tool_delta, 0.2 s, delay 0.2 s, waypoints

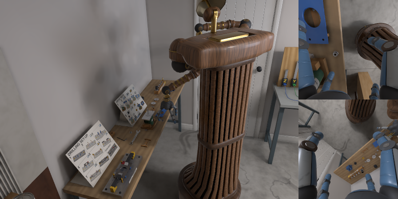R 425 664 2078, 0 100 0, -94 0 33, 195, tips 0 -110 179, 109 0 179, 0 109 179, -109 0 179. L 82 1137 1807, 0 100 0, 92 0 40, 160, tips 0 91 179, 146 0 157, 0 -88 179, -145 0 159. Base. Camera 1195, -4 46 89, 100 8 0

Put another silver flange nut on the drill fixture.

R500500500500500499500 L512487489500500492471t500488500i499500500m500519500r500500500
